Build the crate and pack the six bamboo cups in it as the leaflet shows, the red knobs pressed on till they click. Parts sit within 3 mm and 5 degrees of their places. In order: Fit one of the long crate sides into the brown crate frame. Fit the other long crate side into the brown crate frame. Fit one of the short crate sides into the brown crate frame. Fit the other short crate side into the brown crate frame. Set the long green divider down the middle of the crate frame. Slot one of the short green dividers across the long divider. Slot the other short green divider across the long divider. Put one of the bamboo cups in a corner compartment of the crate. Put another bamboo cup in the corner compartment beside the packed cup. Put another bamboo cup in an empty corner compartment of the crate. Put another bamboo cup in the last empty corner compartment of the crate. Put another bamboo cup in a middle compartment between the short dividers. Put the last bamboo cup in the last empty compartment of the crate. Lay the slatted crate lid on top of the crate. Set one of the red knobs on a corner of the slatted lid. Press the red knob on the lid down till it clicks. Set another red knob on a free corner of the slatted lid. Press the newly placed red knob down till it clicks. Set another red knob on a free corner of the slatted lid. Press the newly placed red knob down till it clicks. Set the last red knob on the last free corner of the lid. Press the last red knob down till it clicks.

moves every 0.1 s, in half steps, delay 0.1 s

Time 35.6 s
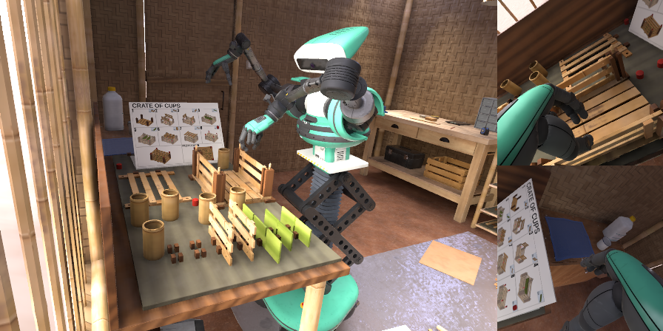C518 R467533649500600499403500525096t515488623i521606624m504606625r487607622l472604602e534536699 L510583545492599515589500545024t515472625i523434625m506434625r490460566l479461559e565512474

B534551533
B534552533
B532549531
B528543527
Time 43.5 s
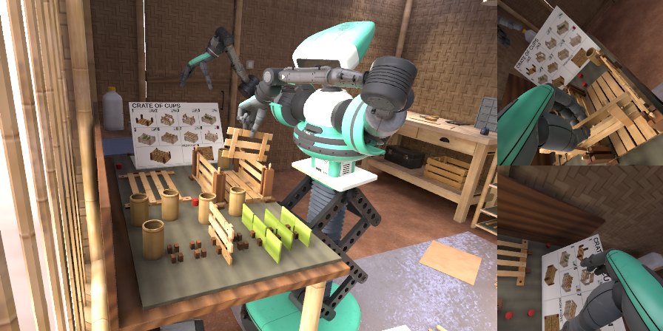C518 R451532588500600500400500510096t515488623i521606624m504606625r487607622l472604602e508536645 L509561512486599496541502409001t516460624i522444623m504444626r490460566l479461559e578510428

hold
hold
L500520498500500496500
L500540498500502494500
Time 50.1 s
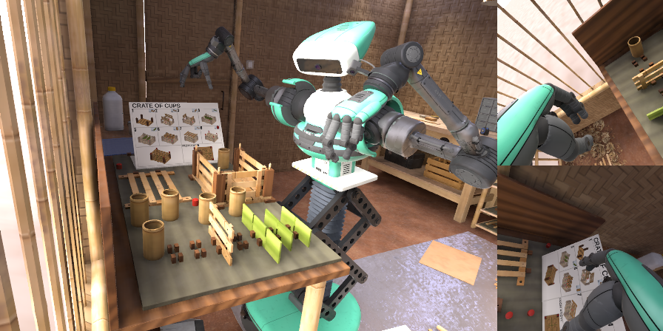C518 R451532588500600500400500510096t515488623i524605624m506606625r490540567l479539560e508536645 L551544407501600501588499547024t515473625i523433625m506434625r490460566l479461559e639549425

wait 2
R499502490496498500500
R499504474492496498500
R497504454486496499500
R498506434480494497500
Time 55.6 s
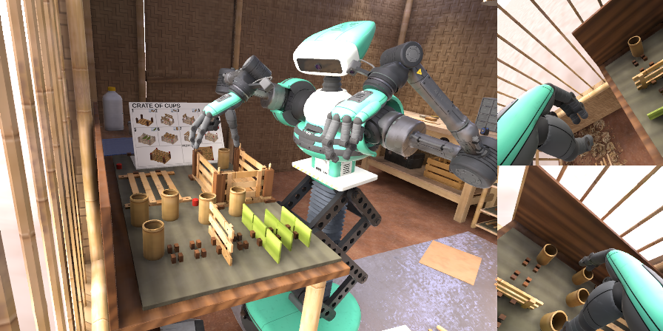C518 R485557458497600499409497458096t515488623i524605624m506606625r490540567l479539560e487526551 L551544407501600501588499547024t515473625i523433625m506434625r490460566l479461559e639548425

R517552449t500512501i500485501m500488500
R522574431t500514501i500488500m500488500
R524598429t500512500i500490500m500488500e537534440
R520608435t500512500i500489500m500488500e537540446
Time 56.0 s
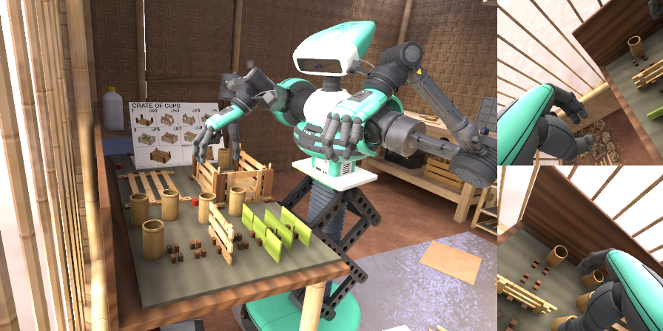C518 R488566449498600499409498458079t515499624i524591626m506595625r490540567l479539560e491530543 L551544407501600501588499547024t515473625i523433625m506434625r490460566l479461559e639548425

R514606455t500513500i500489500m500488500e528542460
R509594473t500513500i500489500m500488500e517540477
R503568490t500511500i500488500m500488500e507528490
R502544496t500510500i500488500m500488500
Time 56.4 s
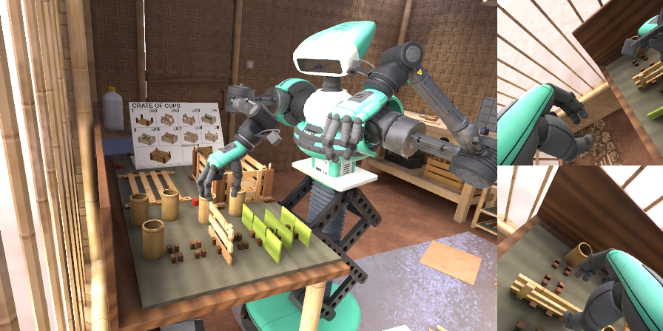C518 R491587439498600500409498458051t515514624i524578626m506581625r490540567l479539560e497539534 L551544407501600501588499547024t515473625i523433625m506434625r490460566l479461559e639548425

R500520500t500509500i500494500m500489500
Rt500504500i500496500m500495500
R500502500t500503500m500497500
Ri500497499m500498499r500500499
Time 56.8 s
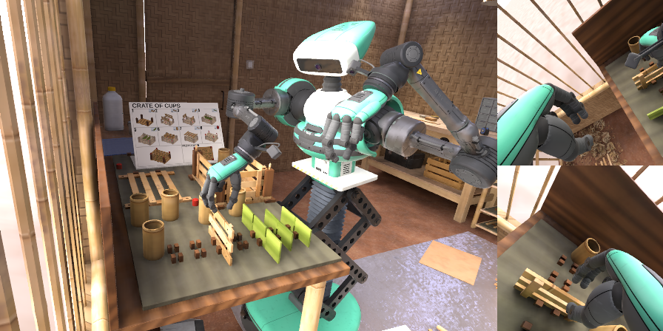C518 R492593438498600499409497458028t515525624i524568626m506568625r490540567l479539560e498542534 L551544407501600501588499547024t515473625i523433625m506434625r490460566l479461559e639548425

R500504500i500499500m500499500
R500512500t500505499i500497499m500497499
R500522500t501511497i499495499m500495498r500500498l500500498
R500530498t500501500i500501500m500501500r500501500l500501500
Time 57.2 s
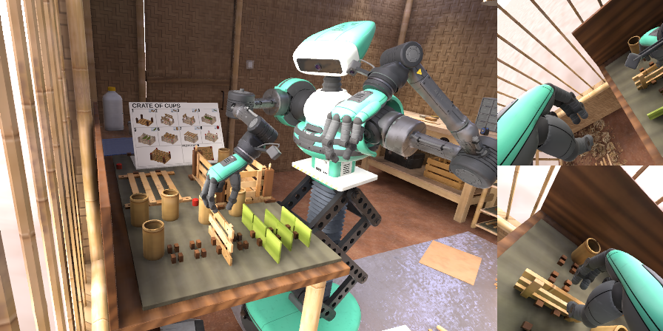C518 R491593438498600499409497458025t515526624i524565625m506566625r490540566l479539560e498542534 L551544407501600501588499547024t515473625i523433625m506434625r490460566l479461559e639548425

R500536498m500502501r500500501e502530500
R500532500l500500501
R500526502
hold
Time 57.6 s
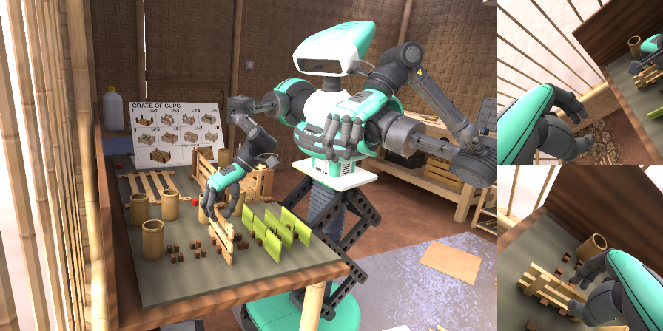C518 R491600438498600499409498458023t515528624i524566625m506566625r490540566l479539560e498547533 L551544407501600501588499547024t515473625i523433625m506434625r490460566l479461559e639549425

hold
R500502500
hold
Rt501507500i497496500m498496500
Rt500508501i498492498m498496501
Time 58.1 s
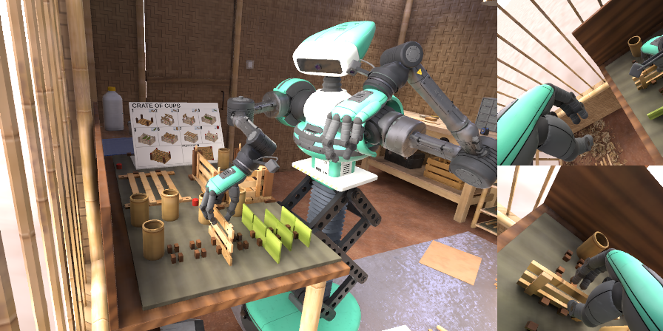C518 R491601438498600499409497458024t515528624i524566625m506566625r490540566l478539560e498548533 L551544407501600501588499547024t515473625i523433625m506434625r490460566l479461559e639548425

Rt500508500i498492498m498496501
Rt501511498i500492497m499496500
Rt501509498i499492497m500496500
Ri499492497m500495500
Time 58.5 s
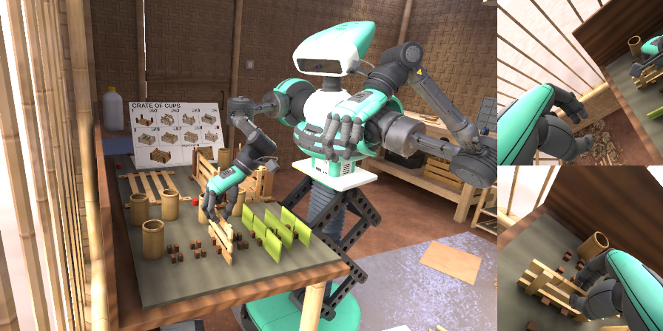C518 R491601438498600499409497458006t516538624i522557623m504561626r490540566l478539560e498548533 L551544407501600501588499547024t515473625i523433625m506434625r490460566l479461559e639548425

Rt501509498i499492497m500495500
Rt501513496m500496499
Rt501515496i500493497m500497499
Rt501516495m501495498
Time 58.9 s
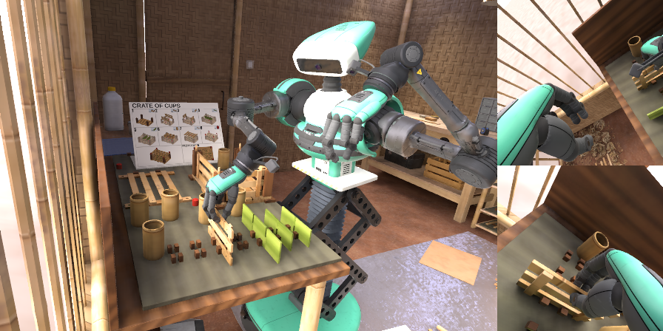C518 R491601438498600499409497458002t516540624i521556623m504557626r490540566l478539560e498548533 L551544407501600501588499547024t515473625i523433625m506434625r490460566l479461559e639548425

Rt501517494m501492497
Rt501515494m501492496
hold
R500500500
R500494500t499504498m500497499
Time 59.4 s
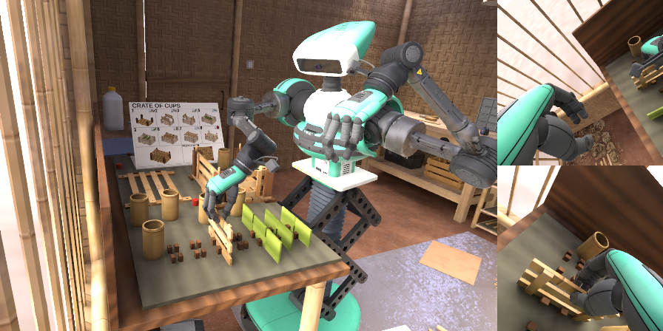C518 R491601438498600499409497458001t516541624i522557623m504557626r490540566l478539560e498548533 L551544407501600501588499547024t515473625i523433625m506434625r490460566l479461559e639548425

R500484500t499506497m499495498
R502478500t499508496m499493497
R500472502t500512494m500492496
R500452504t500517493
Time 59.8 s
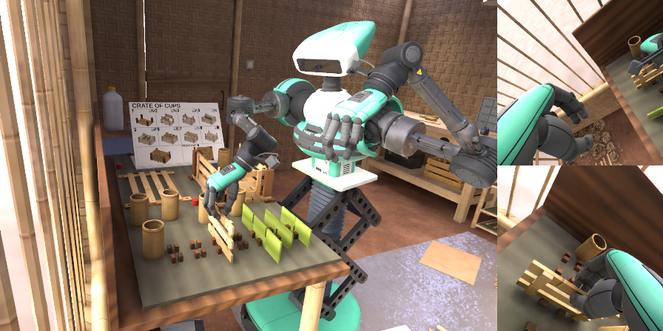C518 R491598438498600499409497458002t515538624i522555622m503555626r490540566l479539560e498547533 L551544407501600501588499547024t515473625i523433625m506434625r490460566l479461559e639548425

R498428508500498500500t500518493m502493496
R497404526500492500500
R497392546502484500500e463436548
R494396572502476500500e450434571
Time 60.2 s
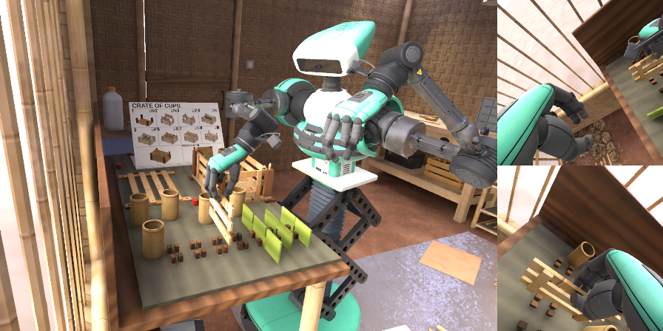C518 R491584440497600499410497456001t515539624i522555622m504555625r490540566l479539560e496541536 L551544407501600501588499547024t515473625i523433625m506434625r490460566l479461559e639548425

R493412595504468502500e443450593
R492434613504462502500e440476613
R491452623504458502500e445488631
R491468629504456502500e456496641
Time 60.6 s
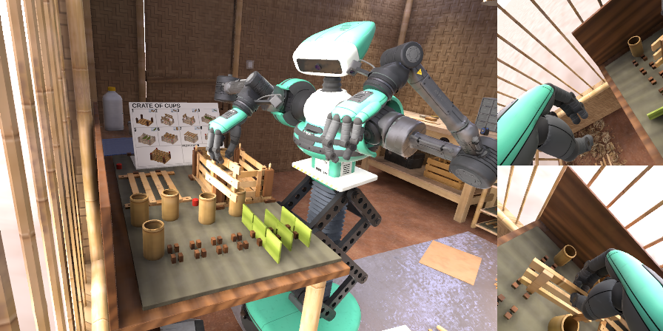C518 R490565458496600500422497438001t515539624i522555622m505555625r490540566l479539560e484532555 L551544407501600501588499547024t515473625i523433625m506434625r490460566l479461559e639549425

R491480633504456502500
R491488635504454502500
R491492635504454502500
R491492635504454502500
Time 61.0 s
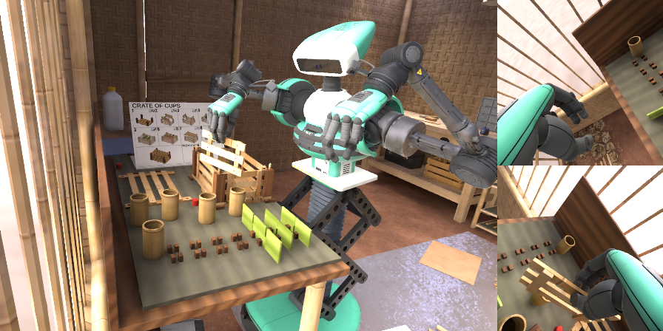C518 R488559485493600500445496417001t515539623i522555622m505555625r490540566l479539560e477534585 L551544407501600501588499547024t515473625i523433625m506434625r490460566l479461559e639548425

R491492635504454502500
R491492635502454504500e552516647
R491492635502454504500e570508642
R491492635502454502500
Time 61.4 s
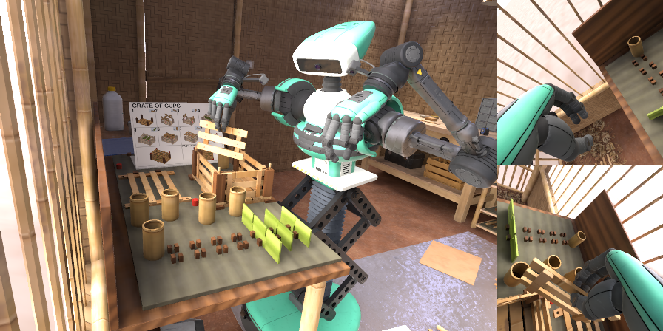C518 R486557513490600499475496403001t515539623i522555622m505555625r490540566l479539560e484539616 L551544407501600501588499547024t515473625i523433625m506434625r490460566l479461559e639549425

R491490635502454502500
R491492635500454504500
R489492635500456504500
R489494633500456502500
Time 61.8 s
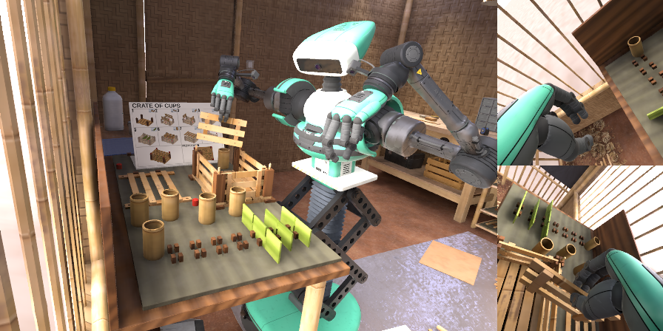C518 R484555541488599496507497400001t515539623i522555622m505555625r490540566l479539560e504539642 L551544407501600501588499547024t515473625i523433625m506434625r490460566l479461559e639548425

R491498625500458502500
R492516603500464502500e564502531
R494534574500474500500
R496540542500486500500
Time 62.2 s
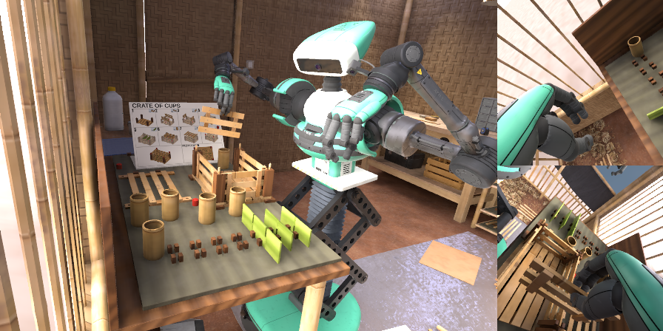C518 R482554566486599492536497407001t515539623i522555622m505555625r490540566l479539560e523538653 L551544407501600501588499547024t515473625i523433625m506434625r490460566l479461559e639548425

R497536518502494500500
R500522504
hold
hold
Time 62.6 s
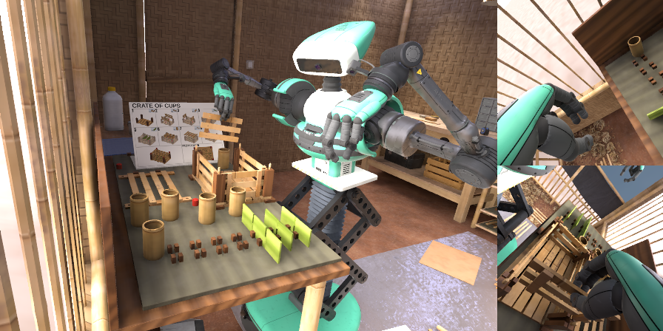C518 R482561571487599491542497409001t515539623i522555622m505555625r490540566l479539560e528538655 L551544407501600501588499547024t515473625i523433625m506434625r490460566l479461559e639548425

hold
R500522502502496498500
R500542502504492498500
R500550500
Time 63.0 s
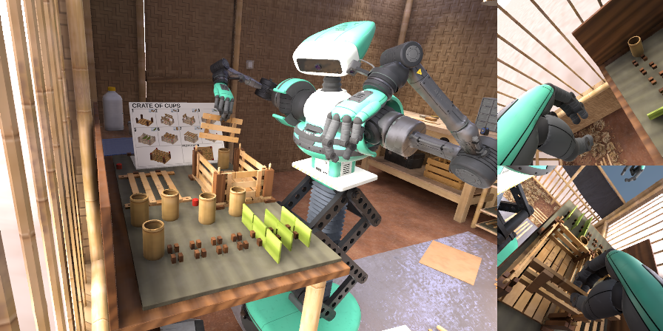C518 R482562571488599491543498410001t515539623i522555622m505555625r490540566l479539560e528538655 L551544407501600501588499547024t515473625i523433625m506434625r490460566l479461559e639548425

R500544500
R502534500
R502524500502500498500
R496520498504500492500
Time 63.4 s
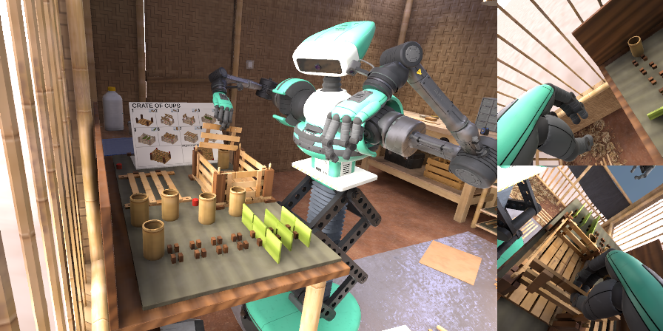C518 R482571571488599492545498411001t515539623i522555622m505555625r490540566l479539560e529538655 L551544407501600501588499547024t515473625i523433625m506434625r490460566l479461559e639548425

R490520497505500486500
R486522495507500484500
R486526495507500486500
R490534495505500490500
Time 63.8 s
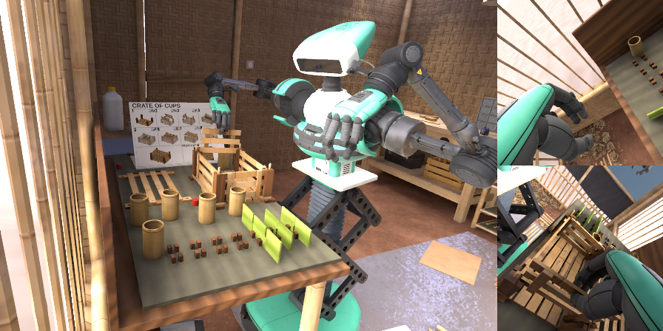C518 R481575571497600496545498411001t515539623i522555622m505555625r490540566l479539560e523538654 L551544407501600501588499547024t515473625i523433625m506434625r490460566l479461559e639548425

R496544496
R498552498502500498500
R498558500
R500558500
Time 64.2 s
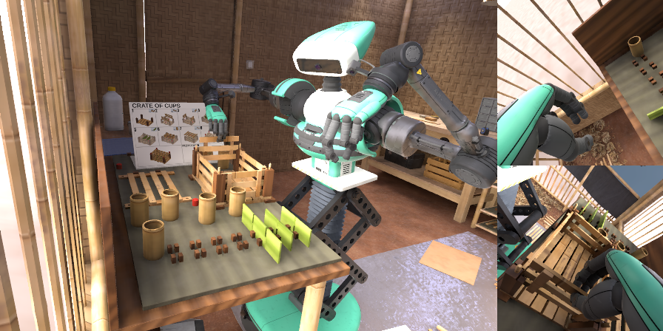C518 R479584570502600499545498411001t515539623i522555622m505555625r490540566l479539560e520539652 L551544407501600501588499547024t515473625i523433625m506434625r490460566l479461559e639548425

R500552500
R500538500
R500526500
R500518500
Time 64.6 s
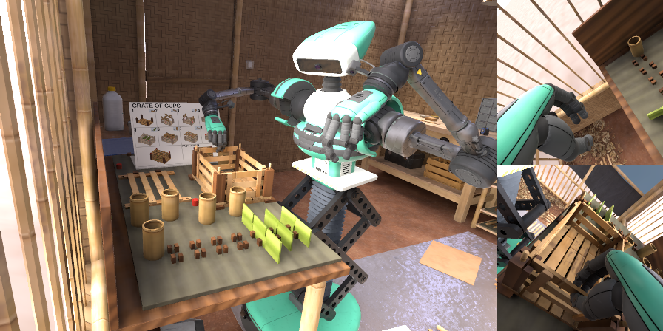C518 R479594570503600499545498411001t515539623i522555622m505555625r490540566l479539560e519539652 L551544407501600501588499547024t515473625i523433625m506434625r490460566l479461559e639548425

R500516500
hold
hold
hold
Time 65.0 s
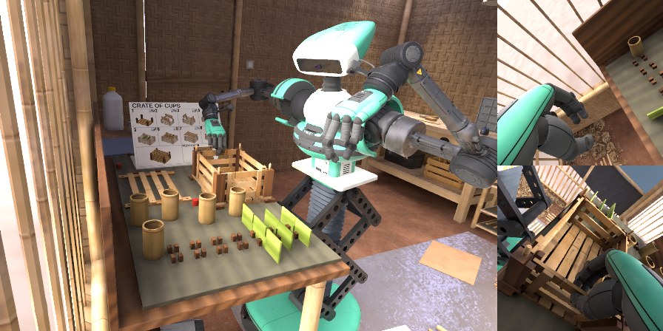C518 R479597570502600499545498411001t515539623i522555622m505555625r490540566l479539560e519539652 L551544407501600501588499547024t515473625i523433625m506434625r490460566l479461559e639548425

Rt498504499i499495498m499500500
Rt499501500i500498499m500499500
Rt500500499i500501500m500501500
R500502500t500500499i500502500
Rt500499499i500502500m500502499
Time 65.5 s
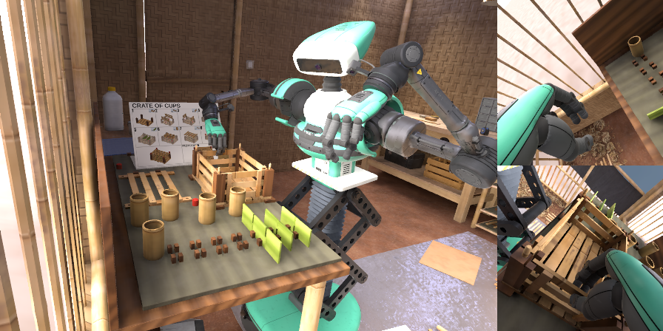C518 R479596570502600499545498411004t515537624i522556622m504556626r490540566l479539560e519539652 L551544407501600501588499547024t515473625i523433625m506434625r490460566l479461559e639548425

R500498500t500498500i500502500m500502500
R502484498t500493500i500507501m500507500
R504466494500498500500t500492501i501509502m501509500
R509442475498490502500t500493501i502508502
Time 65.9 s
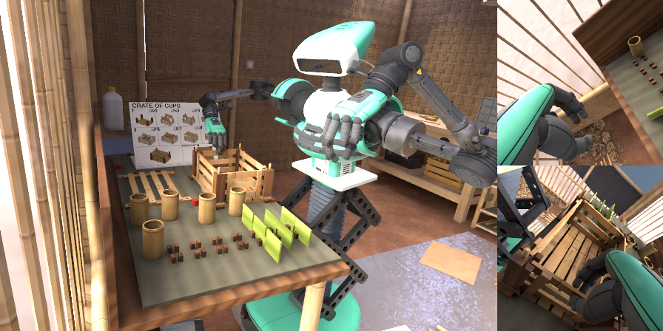C518 R479594570502600499545498411013t515533623i522561623m504561625r490540566l479539560e519539652 L551544407501600501588499547024t515473625i523433625m506434625r490460566l479461559e639548425

R515426451498482504500m501504500
R527438416496470508500t500498500i501501501m501501500
R536464390494460508500i500499501
R541490376492452508500t500499500
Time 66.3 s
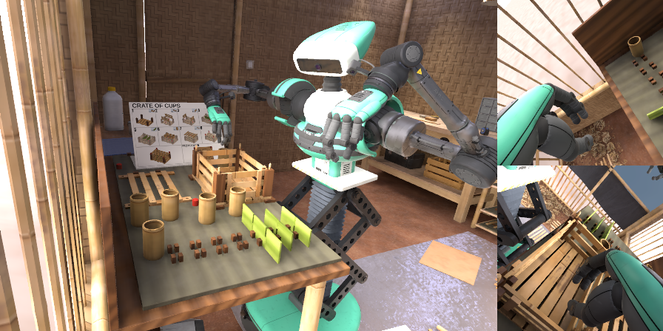C518 R483581557498600497559499419024t515528624i523567625m506566625r490540566l479539560e512541648 L551544408501600501588499547024t515473625i523433625m506434625r490460566l479461559e639548425

R543506371493452510500i500499500e399520407
R545512371491452511500
R543512371490452509500
R543514371488452507500
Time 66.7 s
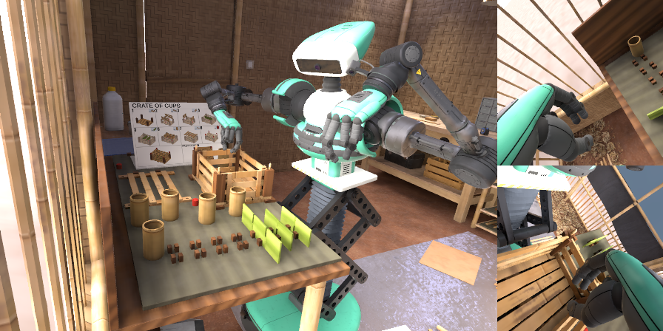C518 R492581530494599490583500445024t515527624i523566625m506566625r490540566l479539560e491546629 L551544407501600501588499547024t515473625i523433625m506434625r490460566l479461559e639549425

R541516372486452507500e444514361
R541516372486452507500e458510358
R541516372486452505500e474508353
R541516372486452503500e490510350
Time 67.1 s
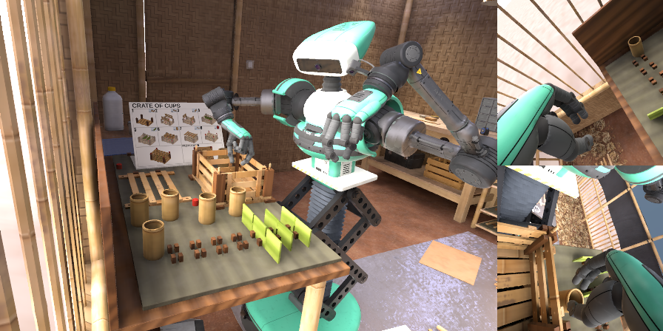C518 R501584503495598480597501477024t515527624i523566625m506566625r490540566l479539560e478549600 L551544407501600501588499547024t515473625i523433625m506434625r490460566l479461559e639548425

R539514372486452503500e506504351
R539516372486452503500e522504349
R539518370486452501500e540502350
R537526372486452501500e558500353
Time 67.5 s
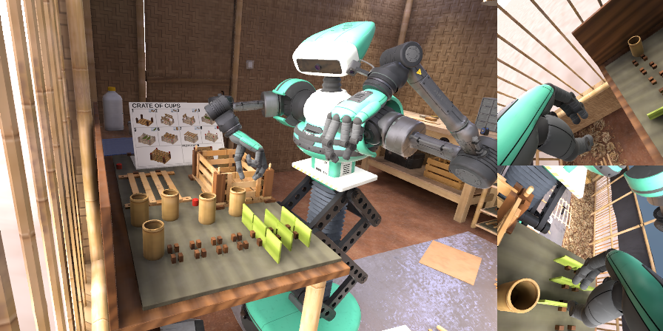C518 R510586476502596471599501512024t515527624i523566625m506566625r490540566l479539560e479551568 L551544407501600501588499547024t515473625i523433625m506434625r490460566l479461559e639549425

R535538380486456499500e571490364
R527558408488466499500e565482398
R515568439490478501500e552490431
R502562470494490500500e532504464
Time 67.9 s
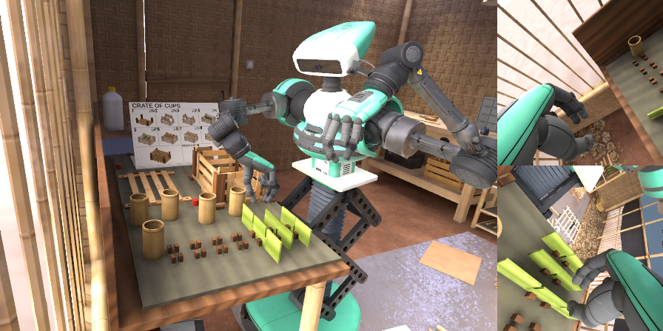C518 R518595453513593466592502540024t515527624i523566625m506566625r490540566l479539560e492550540 L551544407501600501588499547024t515473625i523433625m506434625r490460566l479461559e639548425

R499544490
R496524498
hold
hold
